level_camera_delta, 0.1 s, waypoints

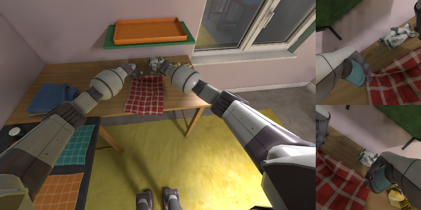R 14 688 812, -3 98 21, -11 -22 97, 0, tips 21 51 151, 29 70 153, 6 69 153. L -206 690 802, -2 98 22, 10 22 -97, 0, tips 21 -52 152, 30 -70 155, 6 -65 153. Base. Head -6 54. Camera 749, 0 81 58, 100 0 0

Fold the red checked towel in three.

R496499538498500500500t504523490i500483493m500495497 L497499538498499500500t504473488i499520492m501505498 B500500500 E500500
